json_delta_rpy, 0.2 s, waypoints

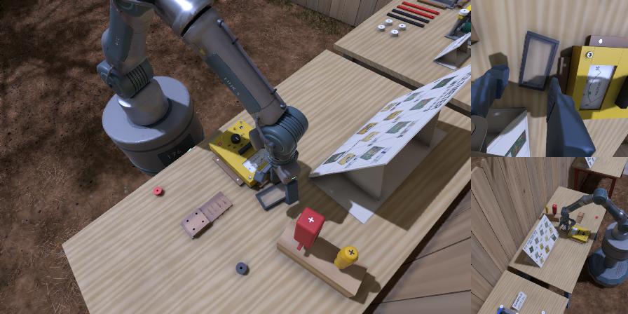R 546 156 40, -9 2 -100, -97 20 10, 68. Base. Camera 791 -85 697, -49 25 -84, 62 78 -13

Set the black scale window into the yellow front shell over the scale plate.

{"arm": {"position": {"x": 0.1, "y": 2.2, "z": -8.2}, "rotation": {"roll": 0.0, "pitch": 0.0, "yaw": 0.2}}, "base": {"forward": 0.0, "left": 0.1, "turn_left": 0.0}}
